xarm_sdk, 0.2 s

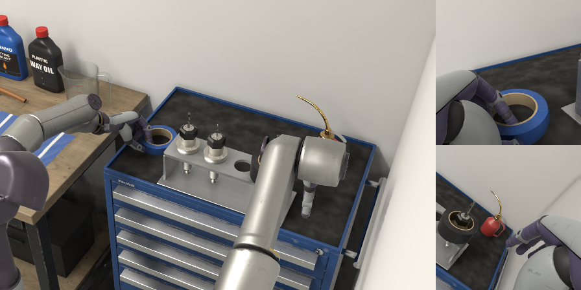R 453 -374 1256, 15 1 -99, 99 0 15, 106, tips 16 -12 136, 28 115 137, 6 115 138, -18 116 134. L 724 154 979, 14 -51 -85, -97 11 -22, 0, tips 18 -37 136, 24 -66 137, 5 -36 97, -11 -30 87. Camera -425 -456 2064, 73 25 -64, 36 -93 6
right.set_servo_cartesian([453.4, -374.5, 1255.7, 171.4, -0.4, 90.1])
right.set_gripper_position(850)
right.move_thumb(16.3, -12.3, 135.6)
right.move_index(28.4, 115.1, 137.2)
right.move_middle(5.5, 115.2, 138.1)
right.move_ring(-17.6, 115.7, 134.1)
left.set_servo_cartesian([723.7, 153.8, 979.1, -165.4, -28.4, -103.3])
left.set_gripper_position(0)
left.move_thumb(17.6, -36.6, 136.2)
left.move_index(23.7, -65.6, 137.5)
left.move_middle(5.5, -35.7, 96.8)
left.move_ring(-10.9, -30.2, 86.7)

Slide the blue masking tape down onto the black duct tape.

right.move_thumb(16.3, -12.1, 136.2)
right.move_index(28.8, 115.4, 137.6)
right.move_middle(5.5, 115.4, 138.0)
right.move_ring(-17.2, 115.8, 134.3)
left.set_servo_cartesian([724.7, 152.8, 980.1, -165.3, -28.4, -103.4])
left.set_gripper_position(3)
left.move_thumb(17.6, -48.6, 132.2)
left.move_index(22.7, -54.6, 133.5)
left.move_middle(5.5, -33.6, 91.8)
left.move_ring(-10.9, -29.2, 81.7)
